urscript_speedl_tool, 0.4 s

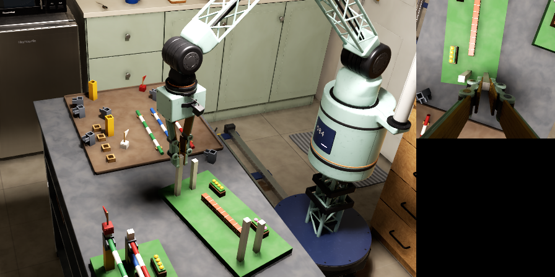R -6 954 1241, 3 100 -4, -80 0 -60, 15. Base. Camera 1122, 5 58 82, 100 -9 0

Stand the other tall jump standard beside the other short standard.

speedl(in_tool([0.000, 0.000, 0.002, 0.00, 0.00, 0.00]), a=5)
rq_move(244)
set_base([0.000, 0.000, 0.000])
